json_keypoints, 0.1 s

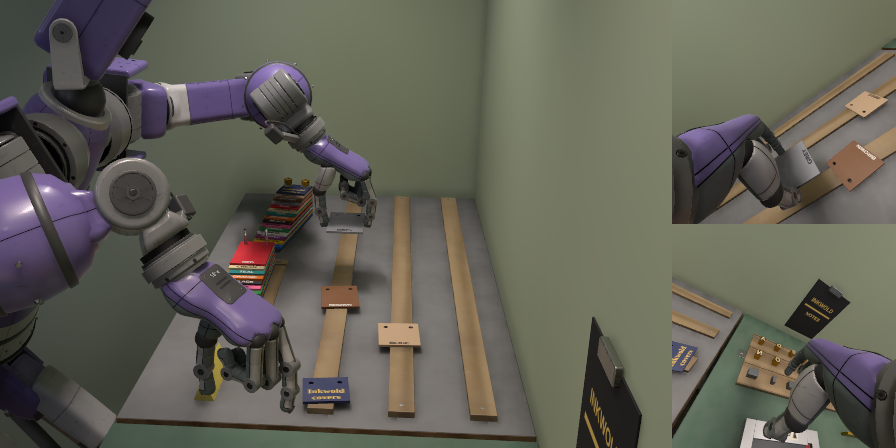R 414 -405 122, 0 0 -100, 96 -28 0, 49, tips 15 3 125, 15 90 125, 6 44 74, -10 40 66. L 476 135 108, 1 1 -100, -100 -1 -1, 35, tips 15 -13 124, 15 -80 126, 6 -45 63, -10 -43 55. Base. Camera 558 -1085 558, -8 93 -35, 100 8 0
{"right": {"points": [414.4, -404.8, 242.2, 381.3, -395.1, 122.2, 447.6, -414.4, 122.2], "thumb": [14.7, 2.9, 124.6], "index": [14.9, 90.1, 125.4], "middle": [6.5, 43.6, 73.9], "ring": [-10.3, 39.7, 65.6]}, "left": {"points": [474.7, 133.9, 227.6, 449.1, 134.8, 107.2, 503.8, 135.1, 108.0], "thumb": [14.8, -12.8, 124.3], "index": [14.7, -80.5, 125.7], "middle": [6.1, -44.5, 62.8], "ring": [-10.2, -43.4, 55.5]}, "base": [0.0, 0.0, 0.000]}

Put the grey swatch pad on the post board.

{"right": {"points": [413.1, -404.8, 242.7, 380.3, -395.2, 122.6, 446.2, -414.3, 122.7], "thumb": [14.8, 2.2, 124.6], "index": [15.0, 89.9, 125.3], "middle": [6.5, 43.0, 73.9], "ring": [-10.3, 39.8, 65.5]}, "left": {"points": [473.5, 134.1, 228.2, 455.7, 135.0, 107.9, 495.1, 135.3, 108.5], "thumb": [16.1, -26.8, 123.2], "index": [16.0, -66.3, 124.4], "middle": [6.1, -44.6, 62.8], "ring": [-10.2, -43.5, 55.4]}, "base": [-22.6, 0.0, 0.000]}
